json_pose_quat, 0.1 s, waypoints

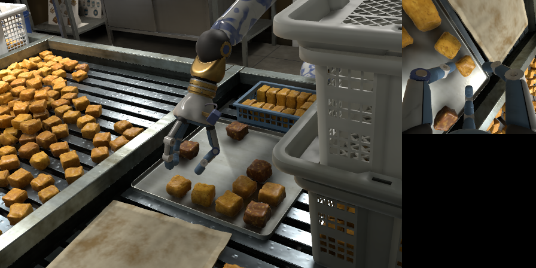R 793 -87 65, 56 -5 -83, 35 -89 28, 59, tips 0 -37 146, 32 19 147, -32 19 146. Base. Camera 1372 419 590, -68 -52 -51, -56 82 -10
{"arm": {"position": [0.793, -0.087, 0.065], "rotation": [0.088, 0.932, 0.215, 0.278], "gripper": 0.059, "thumb": [0.000, -0.037, 0.146], "index": [0.032, 0.019, 0.147], "middle": [-0.032, 0.019, 0.146]}, "base": [0.000, 0.000, 0.000]}

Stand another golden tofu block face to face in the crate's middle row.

{"arm": {"position": [0.795, -0.087, 0.059], "rotation": [0.088, 0.931, 0.217, 0.281], "gripper": 0.058, "index": [0.032, 0.018, 0.146], "middle": [-0.032, 0.019, 0.147]}}
